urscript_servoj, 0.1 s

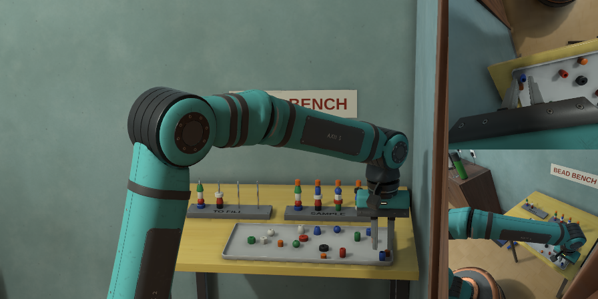R joints 60 12 100 0 68 -41, 406 -603 45, 0 0 -100, 32 95 0, 21. Camera -1025 -99 757, 95 -11 -30, -13 -99 -5
servoj([1.0499, 0.2052, 1.7443, -0.0013, 1.1885, -0.7201])
rq_move(207)

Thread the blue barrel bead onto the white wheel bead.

servoj([1.0492, 0.2082, 1.7529, -0.0015, 1.1771, -0.7194])
